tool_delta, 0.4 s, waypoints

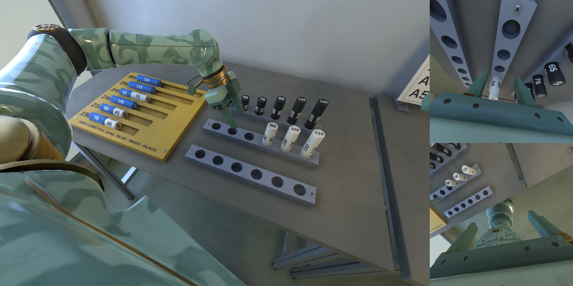R 272 116 112, 0 100 0, 79 0 -61, 110. L 67 386 403, 47 86 -20, 40 0 92, 56. Base. Head 38 52. Camera 471, 0 79 62, 100 0 0

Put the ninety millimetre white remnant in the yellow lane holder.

R500500500 L443497553500473500500 B500500500 E500500
